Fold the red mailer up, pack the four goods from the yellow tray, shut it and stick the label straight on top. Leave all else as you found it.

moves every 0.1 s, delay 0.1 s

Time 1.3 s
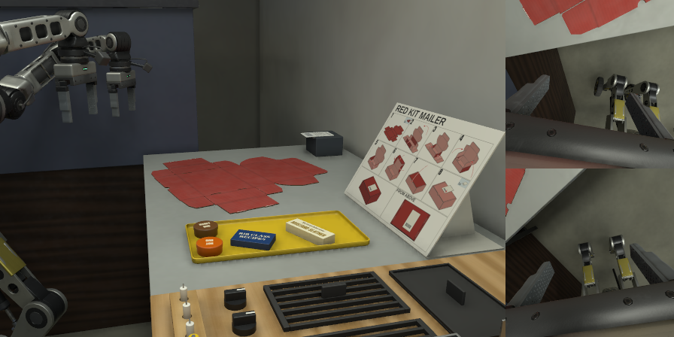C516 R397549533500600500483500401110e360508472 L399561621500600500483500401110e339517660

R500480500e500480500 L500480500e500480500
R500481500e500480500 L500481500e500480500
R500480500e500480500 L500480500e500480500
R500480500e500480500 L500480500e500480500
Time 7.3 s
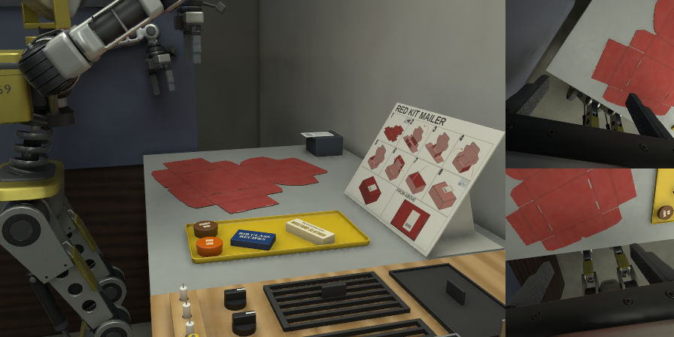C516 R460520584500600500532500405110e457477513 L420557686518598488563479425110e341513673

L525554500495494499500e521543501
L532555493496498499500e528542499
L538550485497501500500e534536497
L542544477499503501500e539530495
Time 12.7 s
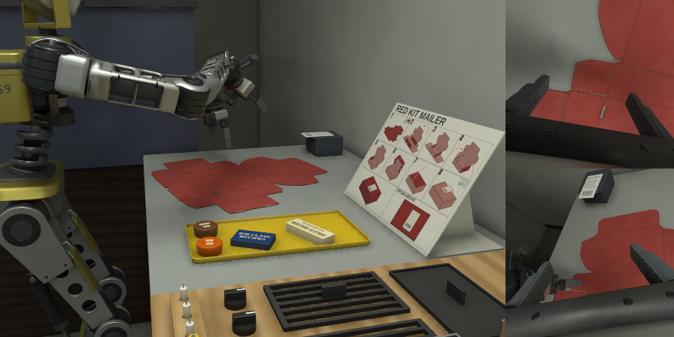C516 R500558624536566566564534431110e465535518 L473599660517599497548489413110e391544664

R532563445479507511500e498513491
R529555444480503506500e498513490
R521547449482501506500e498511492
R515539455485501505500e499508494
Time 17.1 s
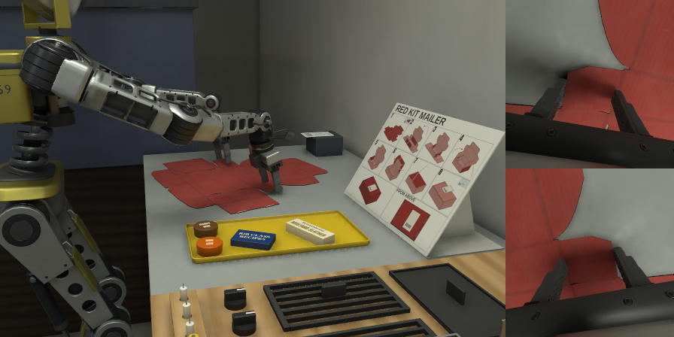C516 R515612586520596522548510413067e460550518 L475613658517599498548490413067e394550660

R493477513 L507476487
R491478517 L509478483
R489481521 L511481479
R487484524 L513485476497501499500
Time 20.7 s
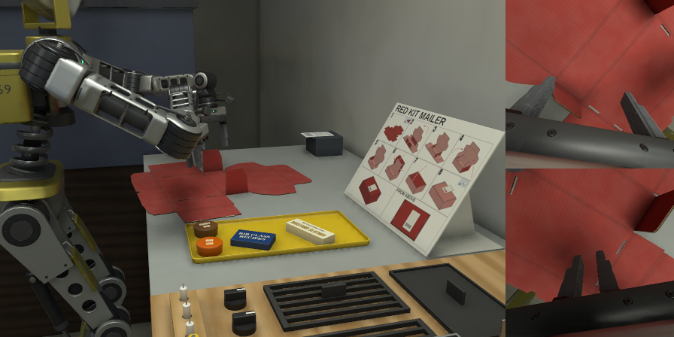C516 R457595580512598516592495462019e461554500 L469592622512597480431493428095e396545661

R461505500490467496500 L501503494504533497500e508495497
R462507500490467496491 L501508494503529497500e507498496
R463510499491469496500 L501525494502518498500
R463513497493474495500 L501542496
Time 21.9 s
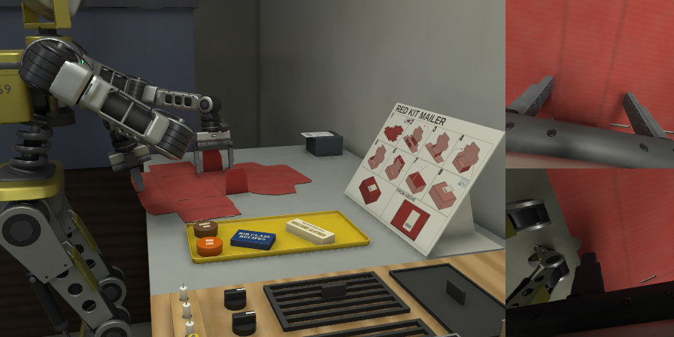C516 R419611576523597508592476531000e454560517 L470610618507598481405500468100e400550656

hold
hold
B496500500
B485500500
B475500500
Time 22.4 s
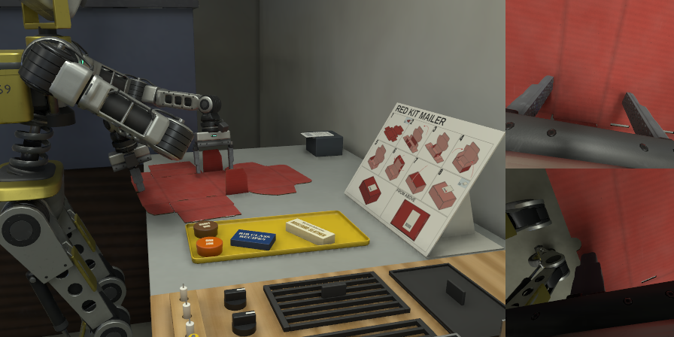C516 R419612576523597508592476531000e454560517 L470611618507598481405500468100e399550656

B473500500
B484500500
L501501500
hold
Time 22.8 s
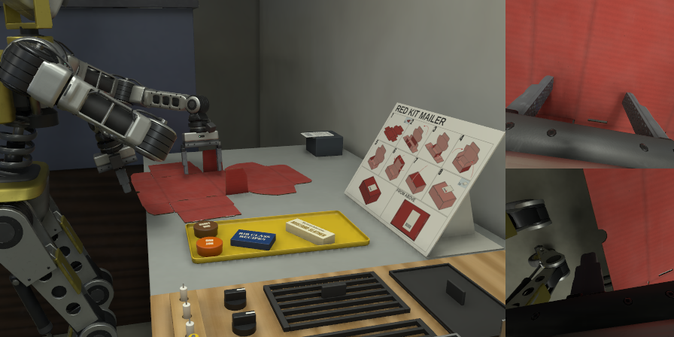C516 R410611572523597508592475531000e445560514 L460610615507598481405500468100e390550653

hold
hold
hold
hold
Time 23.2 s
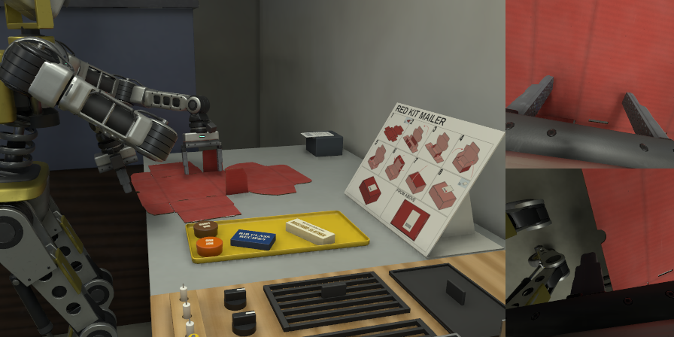C516 R410611573523597508592476531000e445560514 L461610615507598481405500468100e391550653

R503508496500499499500 L500506499500499500500
R506517493501497498500 L501512497500497500500
R508521492501496498500 L501515496500497500500
R509519494501497498500 L501513497500497500500
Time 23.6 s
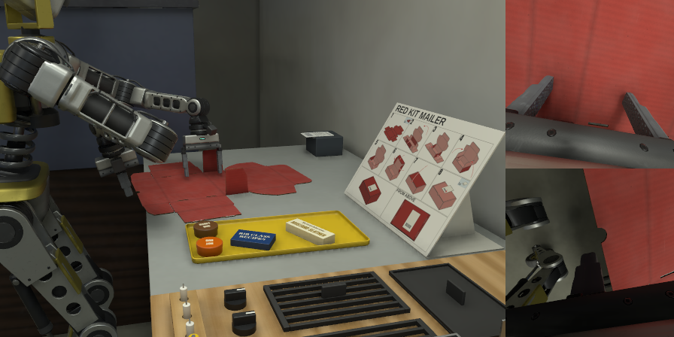C516 R412615571524597509591474533000e446560512 L461613615507598481406500466100e391551653

R510512498 L500510498
R512505502
R510494503
R507483503
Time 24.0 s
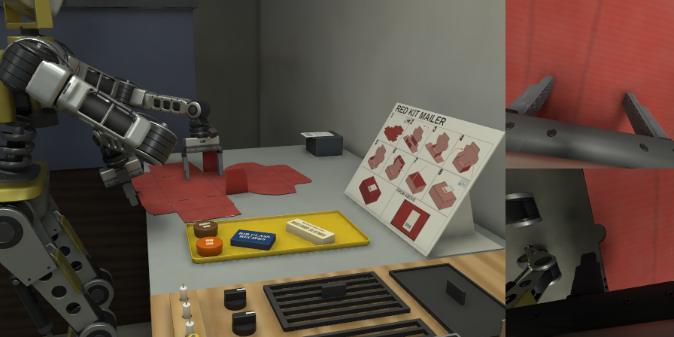C516 R416620570526596510589472535000e446560508 L461614614507598481407500464100e391552652

R509475504501500498500
R515470506502500495500
R522469510503500493500
R529471513503500493500
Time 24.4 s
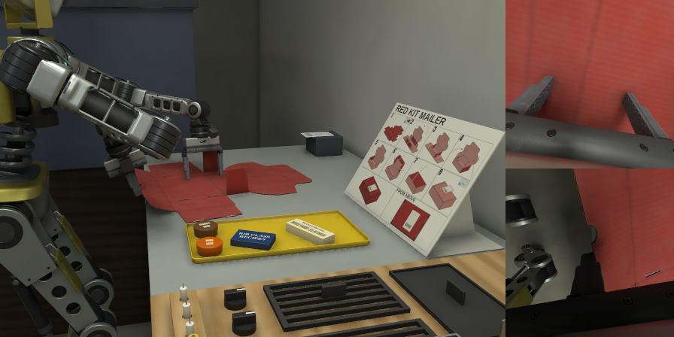C516 R419611571528595511589470535000e449556509 L461614614507598481407500463100e391552652

R534478515503501494500
R537487516
R537498515499500502500e508486496
R536507514497500507500
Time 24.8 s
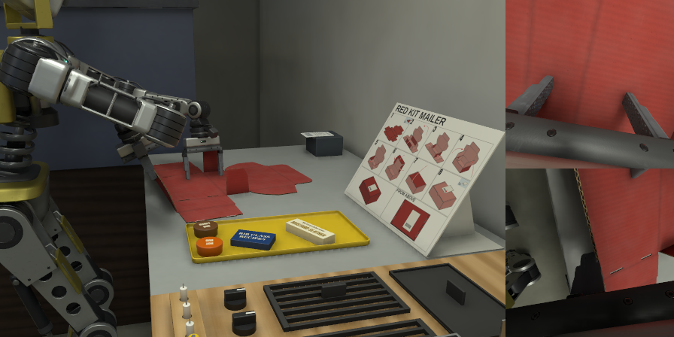C516 R431602576535593514586463534000e453550509 L462614614507598481407500463100e391552652

R531515511496500510500
R525520509496501511500
R518521506496501512500
R512519504496500511500
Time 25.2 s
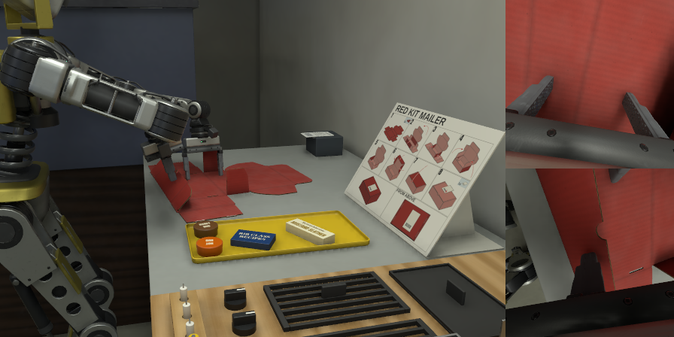C516 R443606581522597509590477536000e454547508 L462614614507598481407500463100e391552652

R510517503497500506500
R508515502499501502500
hold
R506511501
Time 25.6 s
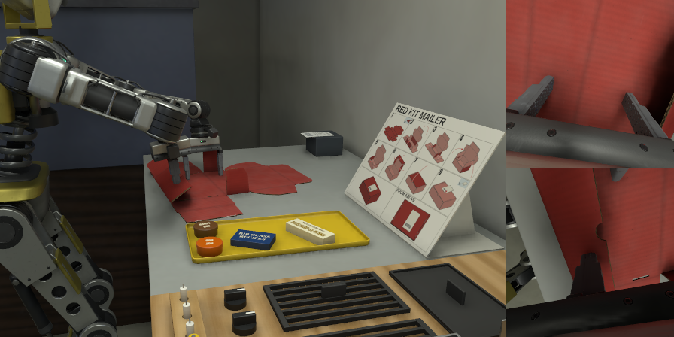C516 R444608582511599505592488537000e453548509 L462614614508598481407500463099e391552651

R501500499500501500500
R493488496499501501500
R478480490499500502500
R464479485499500502500
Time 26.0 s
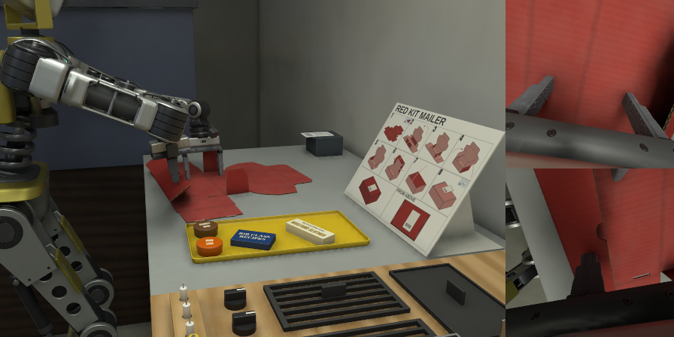C516 R443606581510599504592489537000e454547509 L462614614507598481407500463099e391552652

R455489481498500504500
R456500476498500506510
R478513464498500505509e500508473
R503522452498500504515
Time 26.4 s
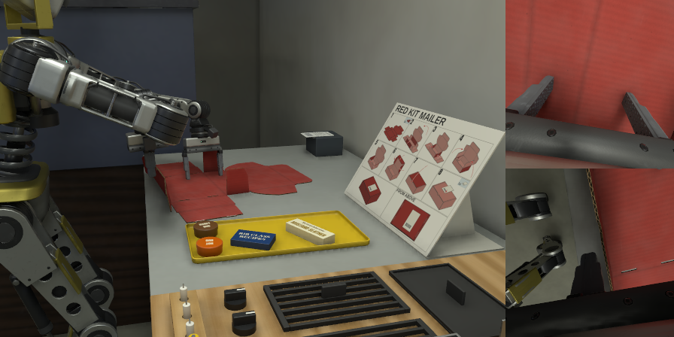C516 R426600573505600502593495537000e454549506 L462614614507598481407500463099e391552652

R515525448
R518523451499500502505
R524515463499500502500
R529507475499500501511
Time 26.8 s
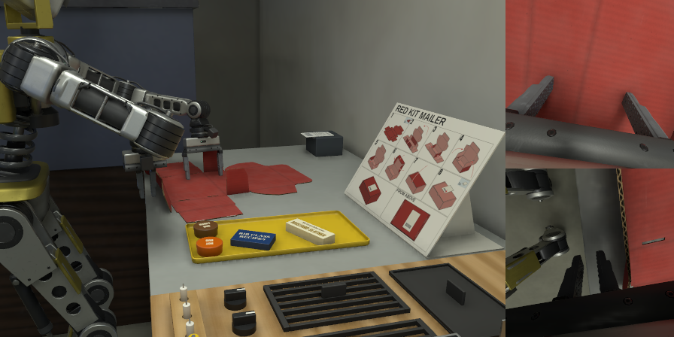C516 R430610552501600500593499537020e454550484 L462614614507598481407500463099e391552652

R530502486
R527501492500500500536
R521500503
R514500515500501500517
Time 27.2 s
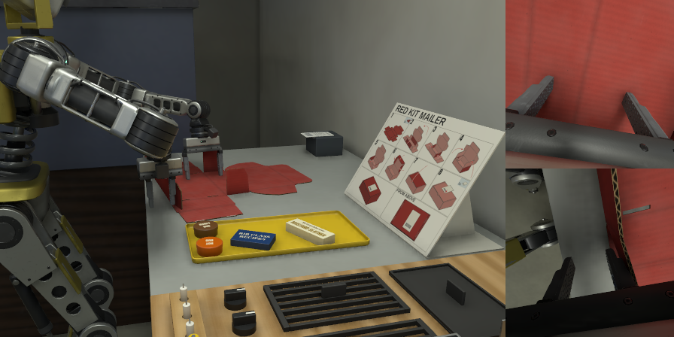C516 R441612545500600500593500537061e453547474 L462614614507598481407500463099e391552652

R506500527
R500501534500500500493
R494501536
R489501535500500500471e502503536
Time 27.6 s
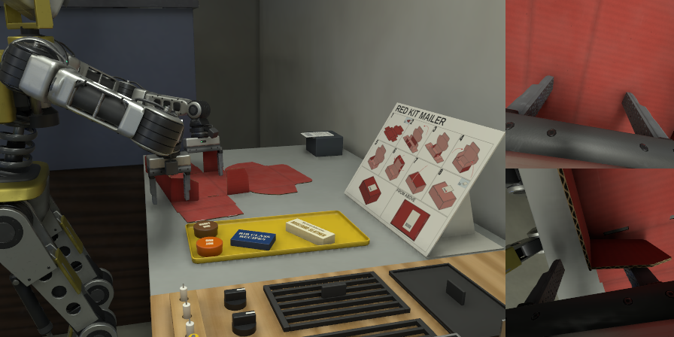C516 R445612554500600500593500537072e455548483 L462614614507598481407500463099e391552652

R489500530
R491501523500499500465
R495500514
hold
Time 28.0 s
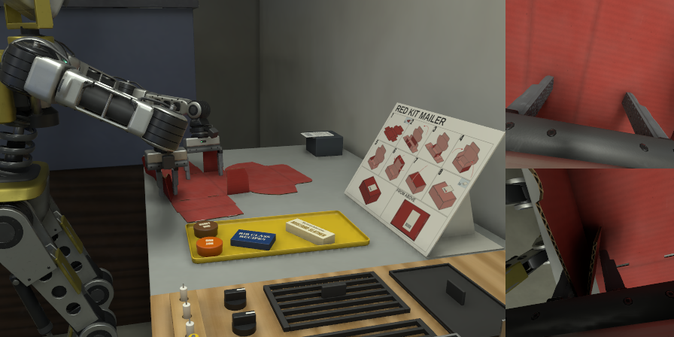C516 R440612567500600500593500537014e455549497 L462614614507598481407500463099e391552652

hold
hold
R499500503500500501497
hold
hold
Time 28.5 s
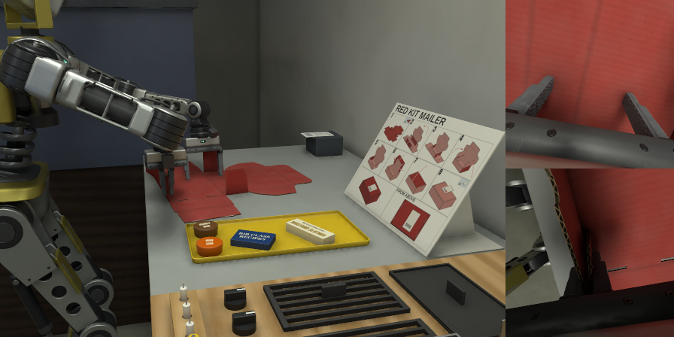C516 R440612568500600499593500536009e454549498 L461614614507598481407500464100e391552652

R500500502501499500525
R501500503
R503500501500500500538
R505500500
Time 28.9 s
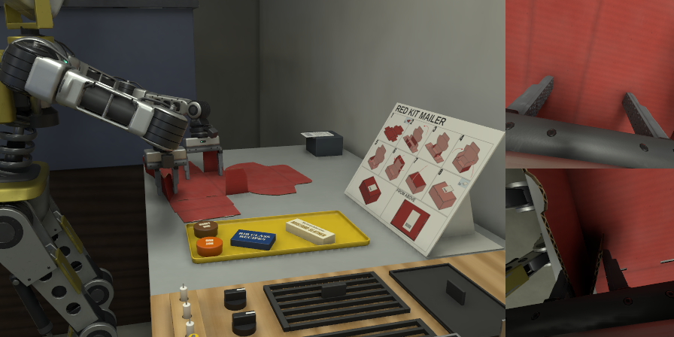C516 R440612568500600500593500537034e454549498 L461614614507598481407500464100e391552652

R506500500500500501520
R507498502
R509496503500500500518
R509495503
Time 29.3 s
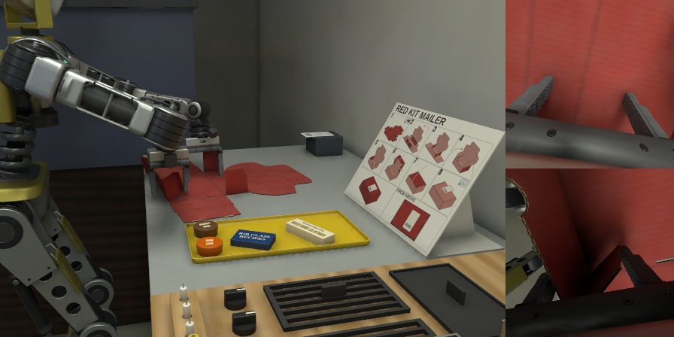C516 R442611569500600500593500537082e455549498 L461614614507598481407500464100e391552652

R509494503
R507485502
R505473503500500500497
R506463509502500501500
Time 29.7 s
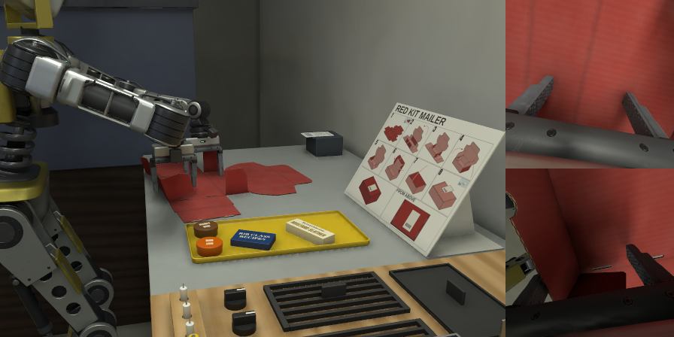C516 R445607570500600500593500537100e456546499 L461614614507598481407500464100e391552652

R509461519505500502472
R515477537511500505500
R518499550516500507500
R513527537512500505500
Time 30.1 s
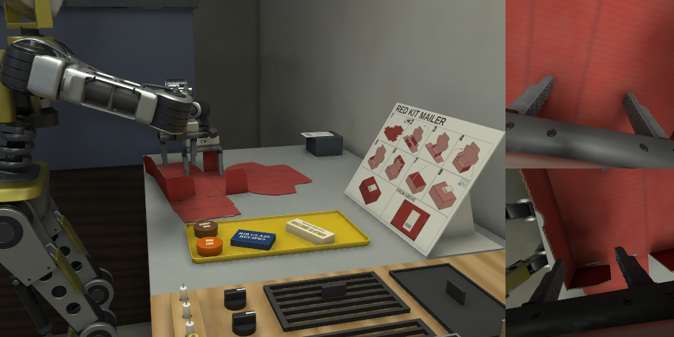C516 R449593579497600509593500537070e457541502 L461614614507598481407500464100e391552652

R507546517
R502548505
R501538501e494513502
R500528500
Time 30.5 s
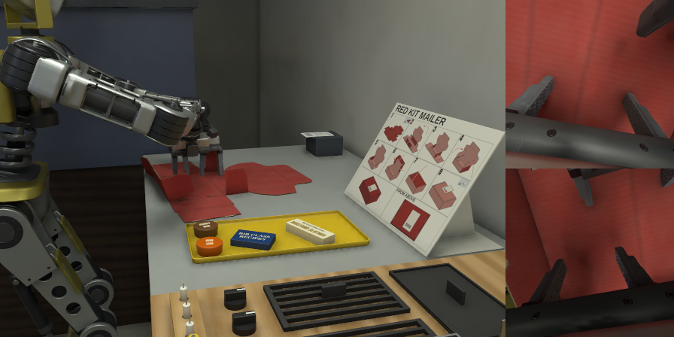C516 R452607589492598519593501537070e453549506 L461614614507598481407500464100e391552652

R500520500
R500512500
hold
hold
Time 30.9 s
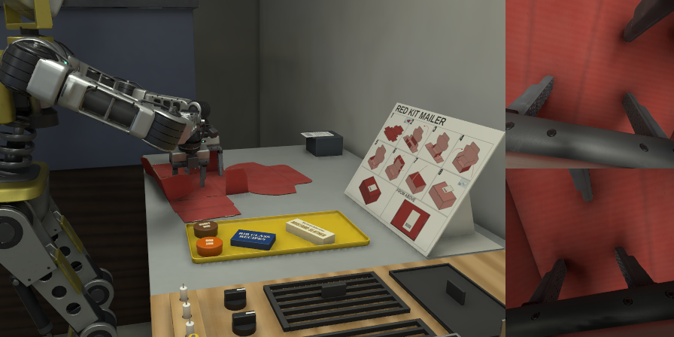C516 R452614589492598520593500537070e452552507 L461614614507598481407500464100e391552652

L499496499
L499481499
L502460500499499499500
L499448500500500499487
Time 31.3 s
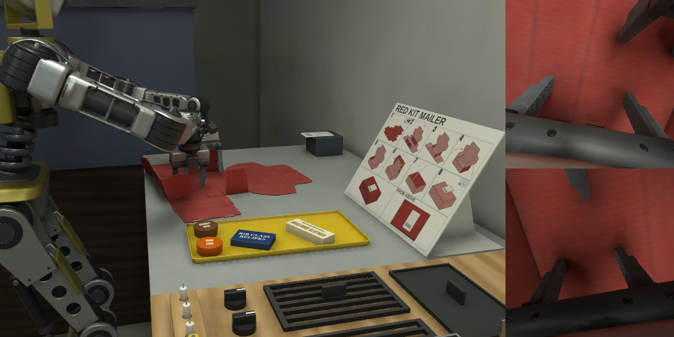C516 R452614589492598519593500537070e452552507 L461608614507598481407500464100e391551653

L484454501501500500500
L467467500503500502480
L452484501505500503500e474489520
L443496500506500503480
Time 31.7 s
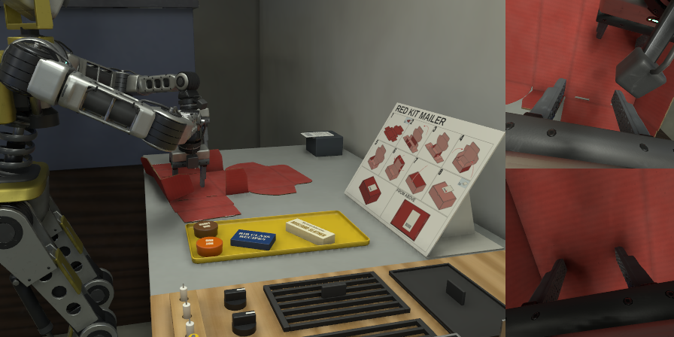C516 R452614589492598519593500537070e452552507 L452590613507599484407501463067e388544658

L438502500506500503500
L438503500506500504480
L438503500506500504500
L440506500506500503490
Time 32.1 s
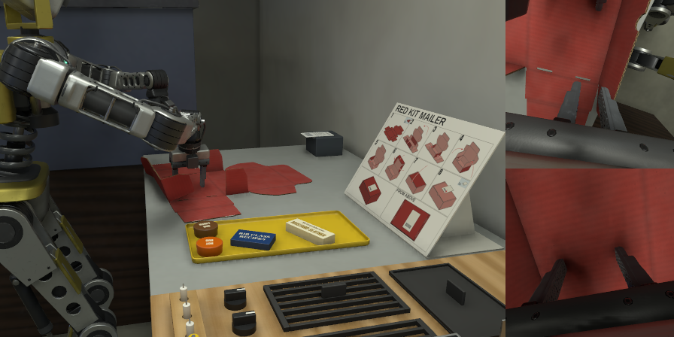C516 R452614589492598519593500537070e452552507 L425590613504600494407501463026e373541666

L450519500504500503500
L464533501503500503500
L482545501
L496548503500500501505
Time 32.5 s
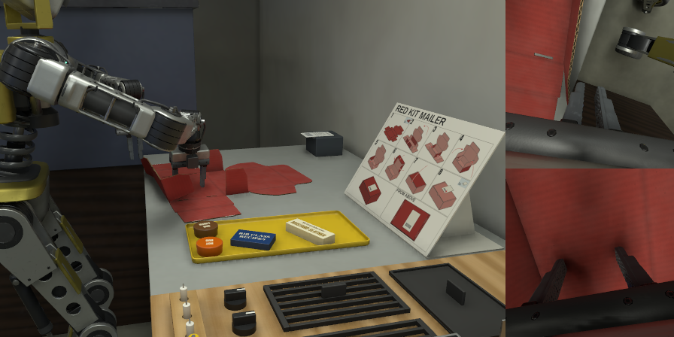C516 R452614589492598519593500537070e452552507 L406600613501600500407501463016e361541669

L506534515
L513515526500501500513
L515503527
L516500521500500500535
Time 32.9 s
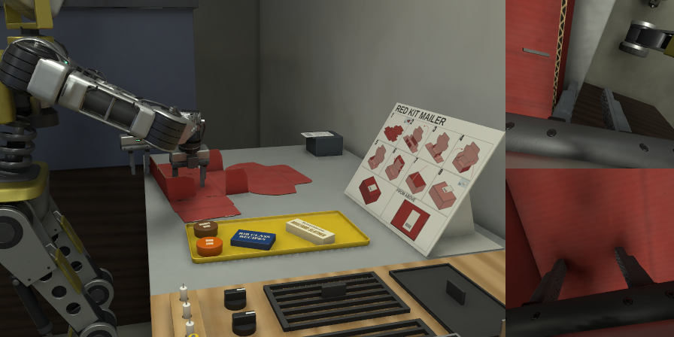C516 R452614589492598519593500537070e452552507 L409612620500600500407500464034e357544668

L518500509
L520501497500500500514
L522501484e526510492
L522500475500500500492
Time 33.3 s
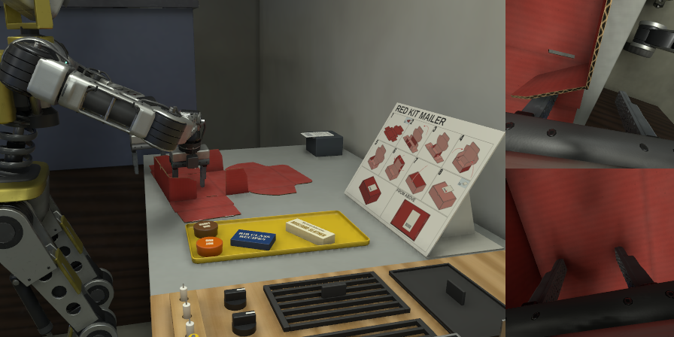C516 R452614589492598519593500537070e452552507 L417612622500600500407500464078e360544668

L519500470
L515501468500500500474
L512501471
L508501477500500500464
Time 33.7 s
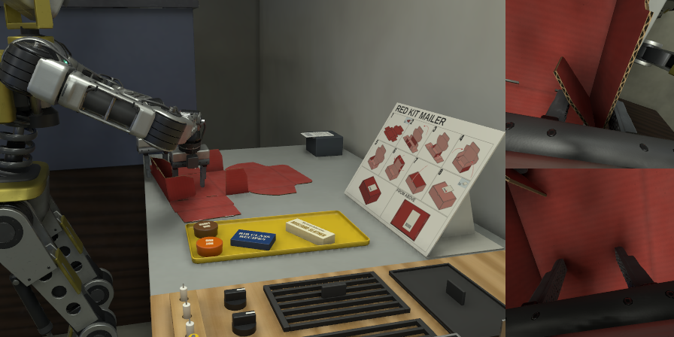C516 R452614589492598519593500537070e452551507 L424612609500600500407500464044e373550662

L505501488
L502500496
hold
L502500497
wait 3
L502500497499500500524
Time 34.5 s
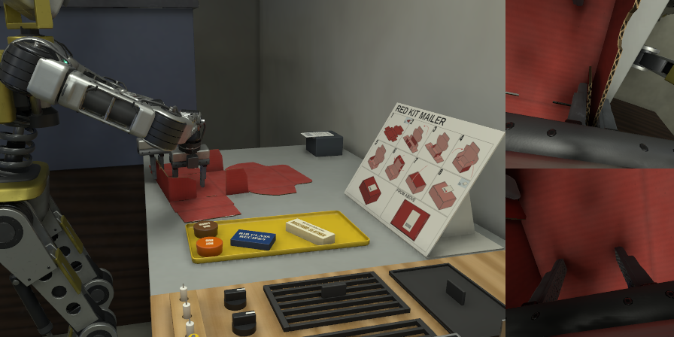C516 R452614589492598519593500537070e452551507 L425612606500600501407500463010e378552659

L503500497
L503501501500500500534
L504500503
L504500503500500500520
